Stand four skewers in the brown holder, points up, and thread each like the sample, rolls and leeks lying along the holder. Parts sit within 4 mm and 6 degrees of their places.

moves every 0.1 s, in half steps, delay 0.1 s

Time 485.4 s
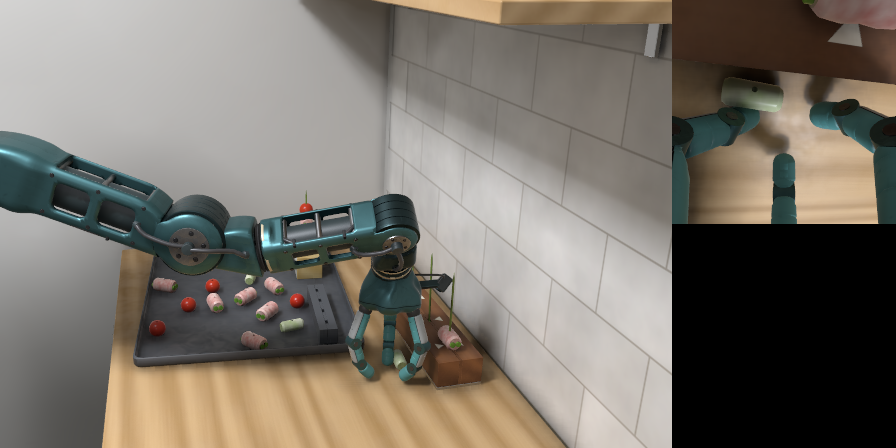C520 R519636479498599486488486402043t500471652i526515653m474515653e452580470

R508494503
R506492502
R506490502t500501500
R507490500
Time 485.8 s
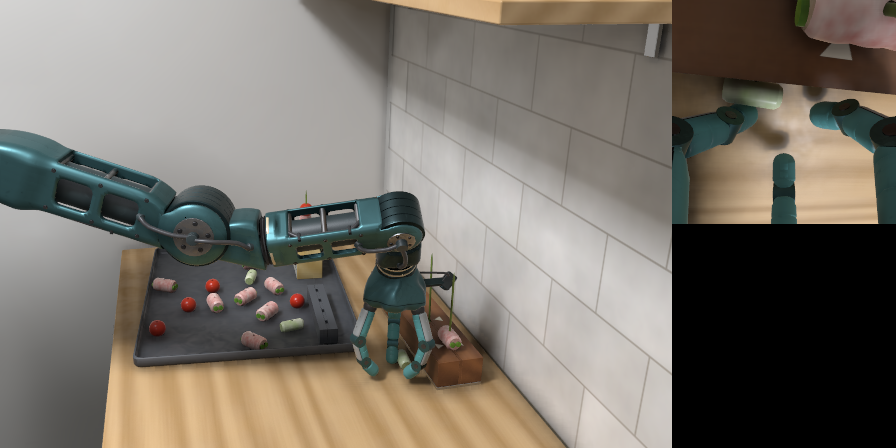C520 R520635480498599486488486402044t500469653i526515653m474515653e454577470

R507490500
R506486502
R503472502
R500462500
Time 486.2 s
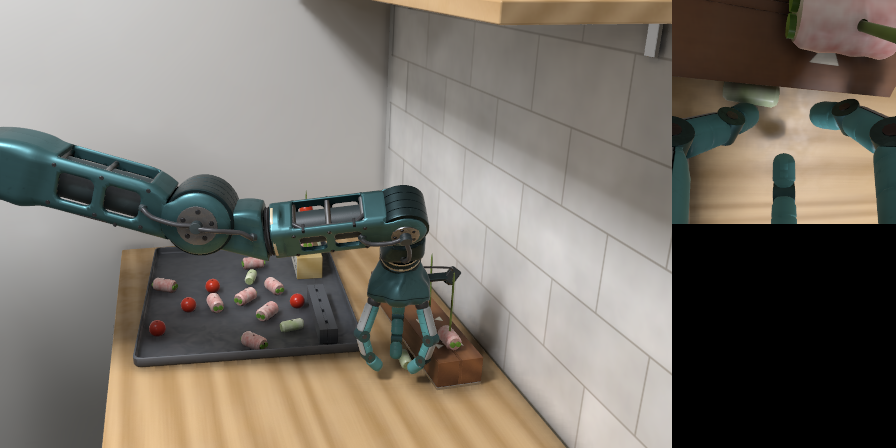C520 R522633480498599486488486402043t500470653i526515653m474515653e455573470

R500474500
hold
R500500500
hold
